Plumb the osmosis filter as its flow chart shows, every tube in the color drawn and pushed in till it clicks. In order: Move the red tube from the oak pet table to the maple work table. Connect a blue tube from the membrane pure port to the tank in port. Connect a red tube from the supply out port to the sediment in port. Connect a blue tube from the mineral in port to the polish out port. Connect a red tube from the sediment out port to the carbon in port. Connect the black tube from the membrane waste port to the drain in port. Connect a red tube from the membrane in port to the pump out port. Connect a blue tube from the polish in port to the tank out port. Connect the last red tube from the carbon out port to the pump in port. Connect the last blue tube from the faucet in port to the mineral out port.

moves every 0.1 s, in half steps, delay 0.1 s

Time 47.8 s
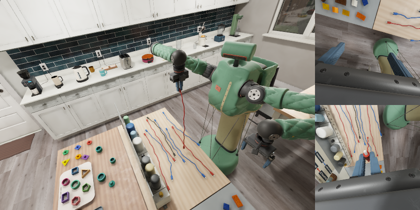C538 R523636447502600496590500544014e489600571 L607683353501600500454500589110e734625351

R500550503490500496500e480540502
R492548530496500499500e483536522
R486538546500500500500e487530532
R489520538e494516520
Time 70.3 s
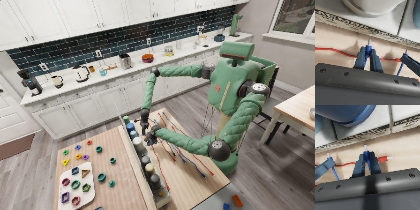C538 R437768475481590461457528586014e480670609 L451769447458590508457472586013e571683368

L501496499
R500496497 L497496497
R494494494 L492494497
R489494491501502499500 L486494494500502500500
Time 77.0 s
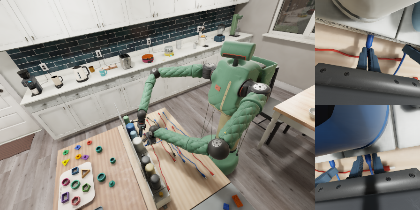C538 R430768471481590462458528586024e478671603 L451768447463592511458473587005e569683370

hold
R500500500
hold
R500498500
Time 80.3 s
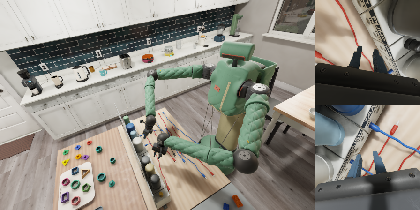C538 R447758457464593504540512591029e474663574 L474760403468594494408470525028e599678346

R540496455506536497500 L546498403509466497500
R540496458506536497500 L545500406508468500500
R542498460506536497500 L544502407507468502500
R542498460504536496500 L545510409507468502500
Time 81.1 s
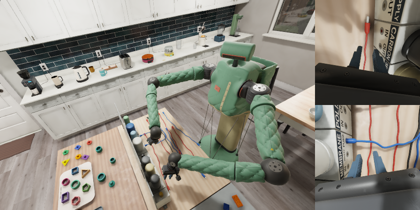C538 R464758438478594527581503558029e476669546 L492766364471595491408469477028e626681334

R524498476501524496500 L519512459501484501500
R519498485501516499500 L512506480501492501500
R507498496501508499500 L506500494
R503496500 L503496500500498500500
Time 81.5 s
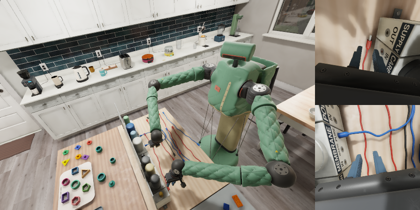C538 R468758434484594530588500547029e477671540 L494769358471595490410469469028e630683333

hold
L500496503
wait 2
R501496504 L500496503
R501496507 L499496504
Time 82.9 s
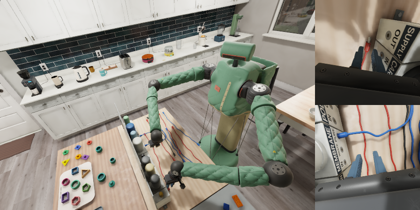C538 R468758435484594531588500547029e477670540 L492774357471595489411469466022e626685335

L494522500
L503512503499498499500
L513504507497496494500
L524500510492494489500e474498508
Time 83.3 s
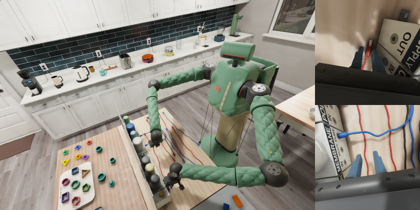C538 R468758435484594531588500547029e477670540 L492778357473595487411470465022e625687336

L529500513488490481500e466492511
L534502515485490476500
L534504515484490469500
L531504512482490467500
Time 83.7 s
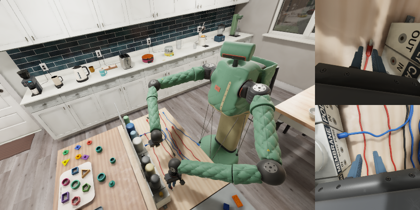C538 R468758435484594531588500547029e477670540 L498777360492596475410482461023e619683337

L528506512482492467500
L525508509486494474500
L520510506490496481477
L511506503
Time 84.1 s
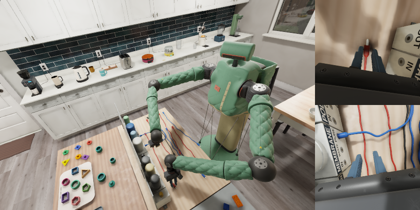C538 R468758435484594531588500547029e477671540 L502779361507594466409492459017e611683340

L503494503499500496500
hold
L500494503
hold
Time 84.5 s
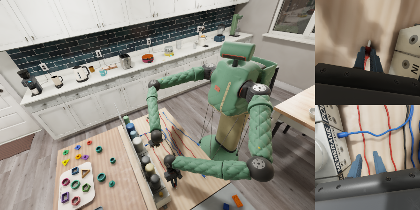C538 R468758435484594531588500547029e477670540 L502779361508594466409493459014e610682340

hold
hold
L504484499
L509468494500502500500
L522454479501504499500
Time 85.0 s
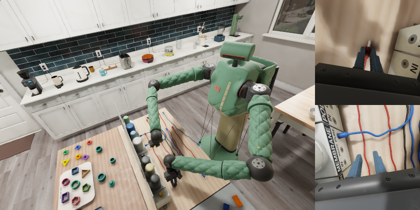C538 R467758435484594531588500547029e477670540 L502777360508594466409493459014e612681340

L539450462501506496500
L556452440501506496500
L566456430501508496500
L571460423501508496500e568476476
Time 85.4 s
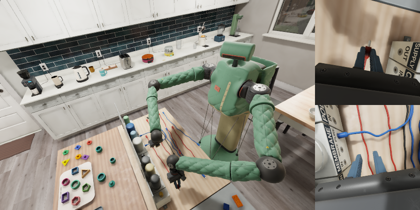C538 R468758435484594531588500547029e477670540 L511768351509594466407495463014e625675334

L571458423501506496500
L566454425500506497500
L564452425500508497500
L561452428500508497500
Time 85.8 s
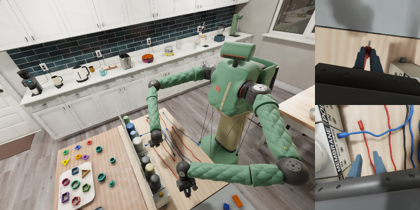C538 R468758435484594531588500547029e477671541 L525759334509594467405498468014e642670329

L558454430501506496500
L543464447
L527476468501502499500
L514488486
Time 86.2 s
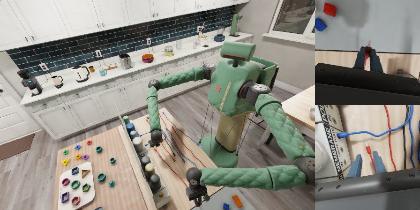C538 R468758435484594531588500547029e477671541 L536752321509594467404500472014e654667328

hold
hold
hold
R504506501499498501500
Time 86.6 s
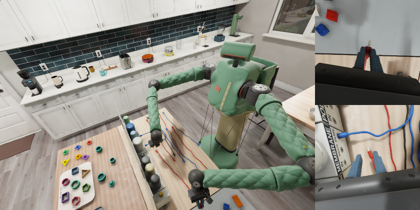C538 R467758435484594531588500547029e477671541 L537751320510594467404500472014e655667327

R506520500499494501500
R506542500500488500500
R506558497500486500500
R507566499499486499500 L500496503
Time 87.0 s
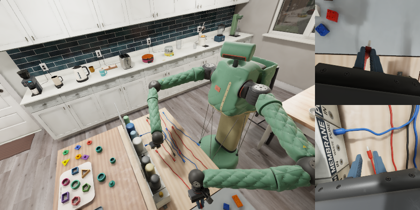C538 R469766434482594529585500553029e478675539 L537751320510594467404500472014e655667327

R507560499497486500500
R506546500
R504532501500496500500
R501518501
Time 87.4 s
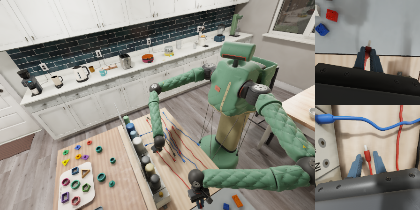C538 R469777434480594527581500559029e479680538 L537751320510594467404500472014e655667327

R501510501
R501504501
hold
R501498501500500500472
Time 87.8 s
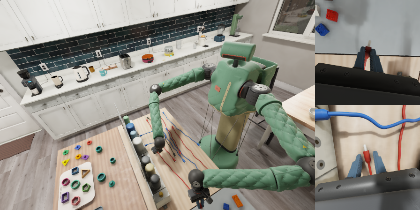C538 R469779433480594527581500559029e479681538 L537751320510594468404500472014e655667327

hold
hold
hold
R501498504
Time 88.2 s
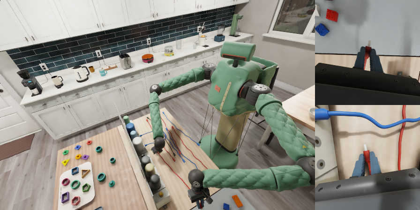C538 R469779433480594527581500559014e479681537 L537751320510594468404500472014e655667327

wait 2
R500488503497496500500 L496496507499506501500
R501474501494490500500e497486500 L488500514499512501500e477500505
R501452501492480497500e494476511 L478502524499522504500
R501438499489472497500 L470504532499530504500
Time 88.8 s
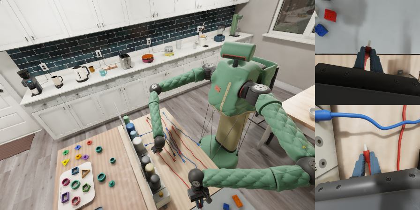C538 R469776433479595524578501563014e478677540 L535752321507594466403499478014e654666328

R506436489487468496500 L465506536500534506500
R512440475487466496500 L463510539498536507500
R518448458489464494500 L461508538500538508500
R524460447489464494500 L461510538501538507500
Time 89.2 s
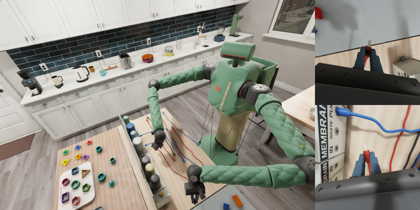C538 R471763429478597511561505579014e476671545 L527754328494594465400495503014e652667328

R527466438489464494500 L461510538501536507500
R527472435490464496500 L460508539501536507500
R527482433492464500500 L461506540501538507500
R528492431493464501500 L463506539503538506500
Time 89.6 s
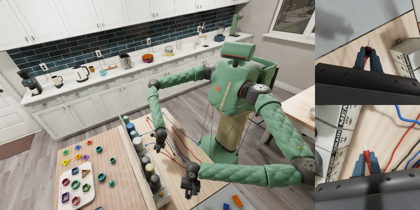C538 R476757416480598498538509592014e478671538 L519756336481593470405490529014e649669328

R531500428493462504500 L461508540503538506500
R531504426494462506500 L460508539504538507500
R531508426493462507500 L461510538504538507500e469508505
R530508430491464506500 L464510535504538507500
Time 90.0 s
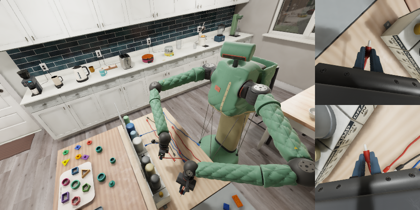C538 R482758400479597489511514598014e481672527 L510759344469593479417485554014e646670329

R529508433493464504500 L467512526503536506500
R527508433493464504500 L476516518504536504500
R518514441491464506500 L479520510506538506500
R508520453490466507500 L482520504506538506500
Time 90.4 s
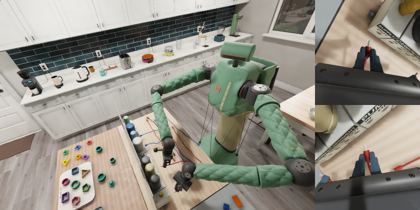C538 R488761384480595477482519596014e484675519 L503763348461592493438480576014e644672329

R495524469490466510500 L483520503506534503500
R489526480490470510500 L486516503504528501500
R490520490491478508500 L491508503503520503500
R494512494493486504500 L497502503501510501500
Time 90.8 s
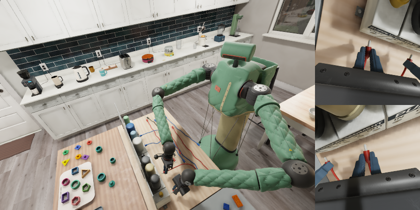C538 R486767378481593468462523589014e485680518 L500767348459591504455476586014e642675330

R499502499496492501500 L500498503500504500500
R500500503499498501500
R500496503
hold
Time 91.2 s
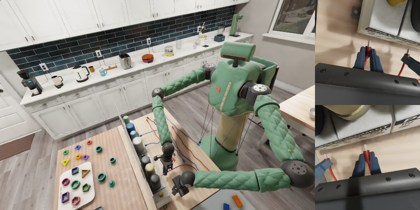C538 R486768378480592465457524587014e485680518 L500768348459591505457476587014e642675330

hold
hold
R499496501 L499496501
R494496497 L494496500
R489496494 L489496497501500499500
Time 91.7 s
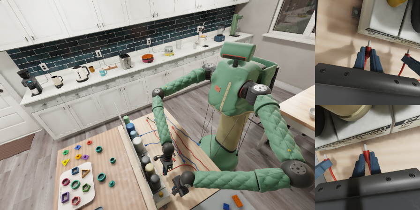C538 R485768377480592465457524587014e485680518 L499768348459591505457476587014e642675330

R485496493 L483496494
R482496493 L480496494
R482496493 L480496494
R482496495 L483494494
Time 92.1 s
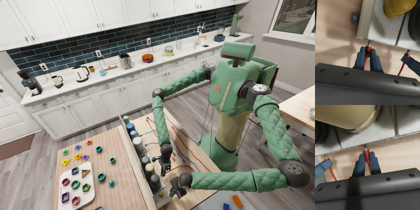C538 R481768375481592465457524587014e486681517 L495768346459591506457475587014e638676331

R482496495500500500500 L482494493e462504509
R480496494 L482494493
R480496494 L482494493
R476496493 L479494490
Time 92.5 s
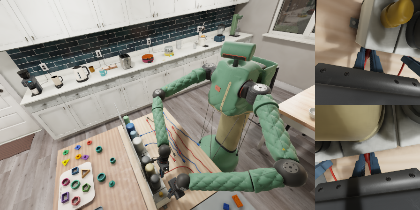C538 R479768374482592465457524587014e487681515 L493768345461592507457475587014e634675331

R475496491 L476494490
hold
hold
R493496498 L494494497
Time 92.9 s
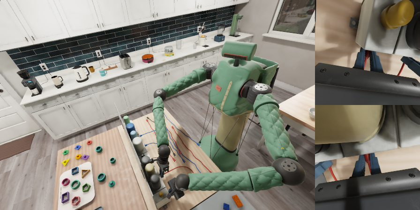C538 R479768374483593466457524587014e487682514 L493768345462592507457475587014e633676332

R506496506 L507494504
hold
L503494503
R500496506
